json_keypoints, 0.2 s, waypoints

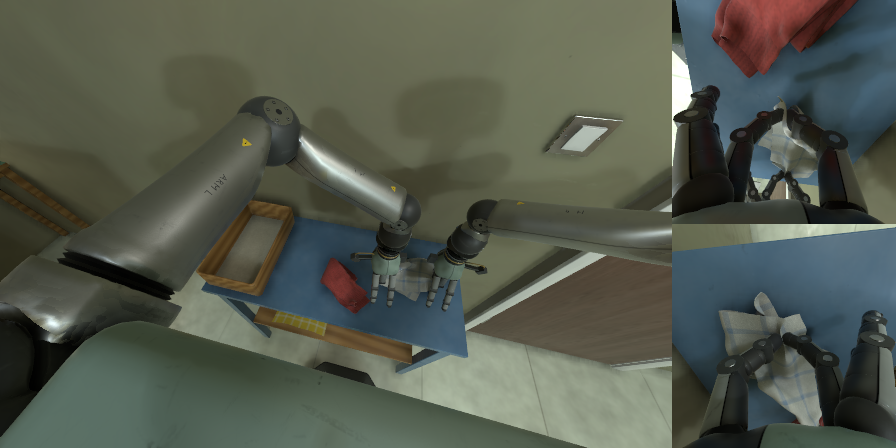R 505 -226 44, 0 0 -100, -100 1 0, 0, tips 0 -11 144, 23 89 140, 0 5 147, -23 89 140. L 460 -44 76, 0 0 -100, 99 17 0, 0, tips 0 8 144, 23 -78 145, 0 -5 148, -23 -87 141. Base. Camera 129 16 727, 60 14 -79, 23 -97 0
{"right": {"points": [504.6, -225.5, 164.1, 515.1, -225.9, 44.1, 495.1, -225.8, 44.0], "thumb": [0.0, -10.9, 144.5], "index": [23.0, 89.3, 139.8], "middle": [0.0, 5.0, 147.1], "ring": [-23.0, 88.6, 139.9]}, "left": {"points": [459.3, -43.9, 196.4, 469.4, -42.5, 76.4, 449.7, -46.0, 76.4], "thumb": [0.0, 7.7, 144.5], "index": [23.0, -77.5, 145.4], "middle": [0.0, -4.9, 147.7], "ring": [-23.0, -86.9, 141.3]}, "base": [0.0, 0.0, 0.000]}

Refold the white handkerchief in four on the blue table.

{"right": {"points": [499.9, -230.2, 182.1, 509.6, -230.2, 62.0, 489.6, -230.1, 62.1], "thumb": [0.0, 13.7, 130.4], "index": [23.0, 88.3, 140.6], "middle": [0.0, -32.6, 120.0], "ring": [-23.0, 83.5, 143.0]}, "left": {"points": [459.5, -44.0, 196.2, 469.6, -42.6, 76.2, 449.9, -46.1, 76.2], "thumb": [0.0, -16.2, 130.1], "index": [23.0, -77.5, 145.5], "middle": [0.0, 34.6, 120.0], "ring": [-23.0, -87.4, 141.0]}, "base": [-0.1, 0.2, 0.000]}
